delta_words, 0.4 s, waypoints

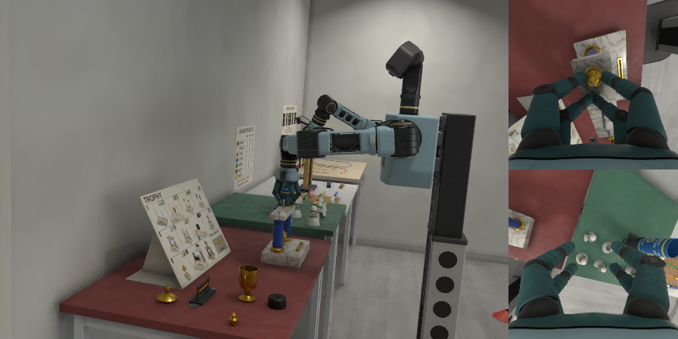R 220 223 2203, -37 91 20, -9 -25 96, 48, tips 19 -32 131, 19 32 131, -19 33 131, -19 -33 131. L 141 395 1937, 0 100 -1, 88 0 -47, 17, tips 20 17 130, 19 -16 130, -19 -6 130, -19 3 131. Base. Camera 587, 1 14 99, 100 -6 0

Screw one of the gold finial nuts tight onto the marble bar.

R right 0 open 1t500500500i500500500m500500500r500500500 L left 3 up 1 away 3 cw 15 close 15t499475488i500537476m500535472r500464470 B500500500
